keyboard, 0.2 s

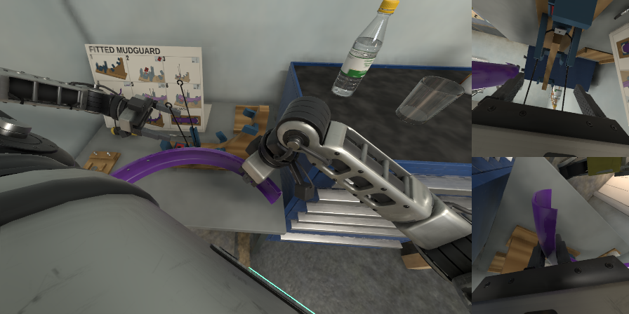R 37 359 217, -27 95 18, -69 -6 -72, 19. L -194 349 388, 93 35 -7, 7 0 100, 98. Base. Head 31 53. Camera 1262, 0 80 60, 100 0 0

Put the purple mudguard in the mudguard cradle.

R> d17 r41 s8 k4 e6 j6 x19 L> a4 r3 w2 i1 e1 j1 x13
